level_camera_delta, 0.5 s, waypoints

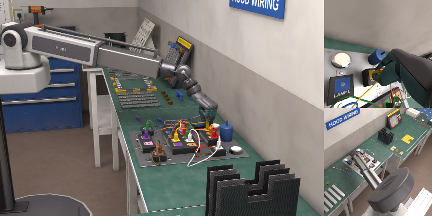R 192 613 1583, -1 100 -7, 88 -2 -47, 0, tips 15 37 123, 17 59 122, 7 33 70, -8 29 64, -17 30 57. Base. Camera 678, 0 33 95, 100 0 0

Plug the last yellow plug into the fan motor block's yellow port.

R500501500499500500500t502518493i502486496m500500500r500500499l501500500 B500500500
